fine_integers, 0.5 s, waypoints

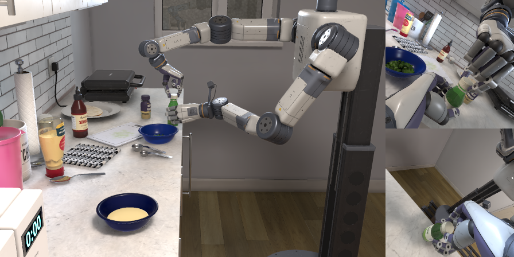R 601 -181 139, -1 1 -100, -97 -26 0, 12, tips 10 28 124, 17 65 126, 6 45 63, -10 43 56, -22 42 51. L 603 -176 69, 56 -77 -30, -82 -58 -5, 39, tips 15 -17 124, 21 -70 126, 4 -70 125, -12 -67 121, -28 -66 109. Camera 551 1603 585, -2 -95 -32, -100 1 2
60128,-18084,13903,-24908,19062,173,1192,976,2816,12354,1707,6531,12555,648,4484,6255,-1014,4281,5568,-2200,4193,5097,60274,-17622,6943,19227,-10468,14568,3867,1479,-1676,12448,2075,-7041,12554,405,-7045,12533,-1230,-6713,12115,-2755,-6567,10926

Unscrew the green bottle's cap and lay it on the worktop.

60306,-18224,13912,-31242,3408,68,17,1853,6441,10834,2182,2744,10636,647,4459,6321,-1061,4218,5599,-2162,4198,5117,60310,-17686,6866,19240,-10497,14545,2372,1628,-5776,11042,2009,-4733,11840,400,-5845,12123,-1239,-6250,11982,-2746,-6551,10924
